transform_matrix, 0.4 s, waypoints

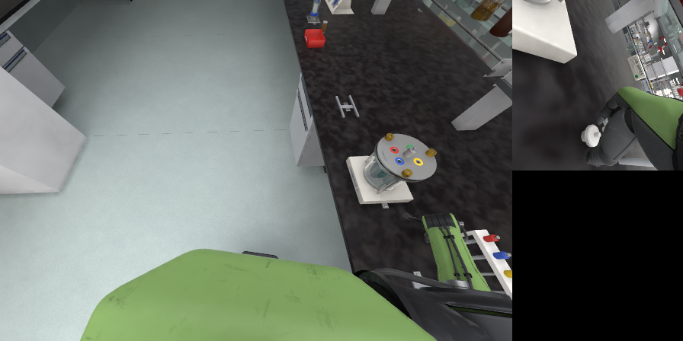R 343 -637 838, -30 -31 -90, 72 -70 0, 29, tips 15 16 125, 15 77 126, 7 43 74, -10 40 66. Base. Camera 115 8 1589, 48 6 -87, 13 -99 0
matrix: 0.627 0.716 -0.305 0.343 0.644 -0.698 -0.313 -0.637 -0.437 0.000 -0.899 0.838; gripper: 0.029; thumb: 0.015 0.016 0.125; index: 0.015 0.077 0.126; middle: 0.007 0.043 0.074; ring: -0.010 0.040 0.066
base: 0.000 0.000 0.000

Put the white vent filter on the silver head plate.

matrix: 0.609 0.737 -0.293 0.343 0.663 -0.676 -0.322 -0.636 -0.435 0.002 -0.900 0.833; gripper: 0.024; thumb: 0.015 0.022 0.125; index: 0.015 0.072 0.126; middle: 0.007 0.044 0.073
